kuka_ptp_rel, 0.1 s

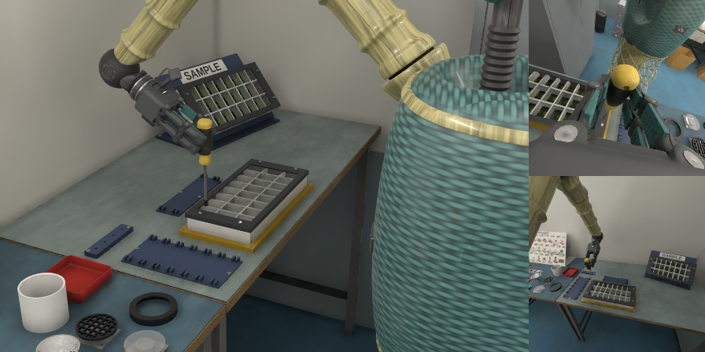R joints 138 11 -6 96 -1 -98 2, 587 -331 234, -82 19 -55, 21 98 2, 32. Torso joints 594. Base. Camera 185 1008 790, 17 -89 -42, -98 -20 2

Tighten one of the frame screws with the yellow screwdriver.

PTP_REL {A1 0.99, A2 -1.48, A3 1.73, A4 2.63, A5 -4.98, A6 1.39, A7 -3.37}
GRIP(0.3)
